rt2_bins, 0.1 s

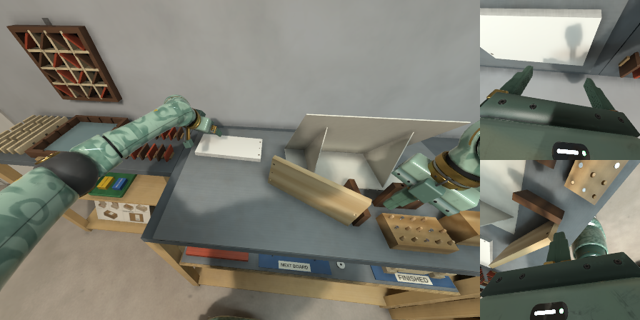R 407 -337 160, 9 15 -98, -76 -63 -17, 0. L 735 187 104, 61 -19 -77, 31 95 1, 100. Base. Head 5 46. Camera 166 6 527, 70 6 -72, 8 -100 0

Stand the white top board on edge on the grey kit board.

0 128 128 128 128 128 128 255 128 128 128 128 128 128 23 128 128 128 128 128
